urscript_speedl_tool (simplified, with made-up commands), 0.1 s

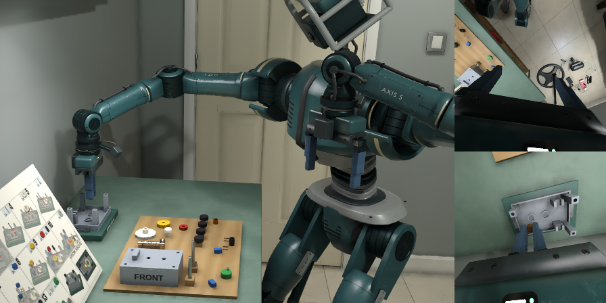R -366 582 1434, 0 100 1, -5 1 -100, 12. L 219 357 1026, 0 100 0, 60 0 -80, 110. Base. Camera 671, 1 30 95, 100 -3 0

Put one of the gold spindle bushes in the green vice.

right: speedl(in_tool([0.001, 0.014, 0.090, 0.00, 0.00, 0.00]), a=5)
right: rq_move(255)
left: speedl(in_tool([0.000, 0.000, 0.000, 0.00, 0.00, 0.00]), a=5)
left: rq_move(0)
set_base([0.000, 0.000, 0.00])
